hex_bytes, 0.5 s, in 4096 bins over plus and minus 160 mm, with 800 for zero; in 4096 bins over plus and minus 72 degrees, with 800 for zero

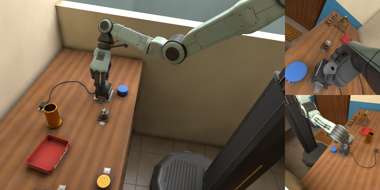R -123 622 745, 0 100 0, -20 0 -98, 39, tips 21 27 148, 31 84 150, 9 85 150, -13 52 67. Camera 704, 8 67 74, 99 -11 0

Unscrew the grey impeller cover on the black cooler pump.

7FC7F98028047FD832A3A7F161E8928258FF8448078F6853800800800
